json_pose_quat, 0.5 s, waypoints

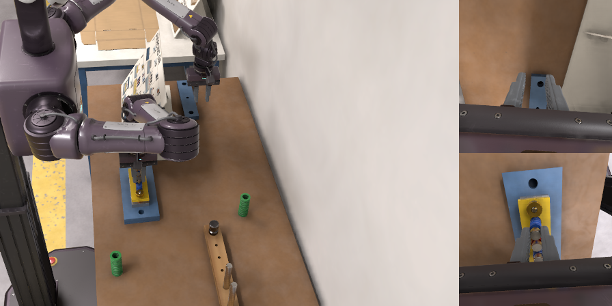R 286 -42 117, 0 0 -100, -100 -1 0, 15. L 536 283 151, 0 0 -100, -100 0 0, 29. Base. Camera 224 -1217 1401, 20 68 -70, 98 -20 8
{"right": {"position": [0.286, -0.042, 0.117], "rotation": [0.001, 0.710, -0.704, -0.001], "gripper": 0.015}, "left": {"position": [0.536, 0.283, 0.151], "rotation": [0.001, 0.707, -0.707, 0.000], "gripper": 0.029}, "base": [0.000, 0.000, 0.000]}

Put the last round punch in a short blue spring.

{"right": {"position": [0.286, -0.042, 0.109], "rotation": [0.001, 0.713, -0.701, 0.002], "gripper": 0.000}, "left": {"position": [0.536, 0.284, 0.151]}, "base": [0.000, 0.000, 0.001]}
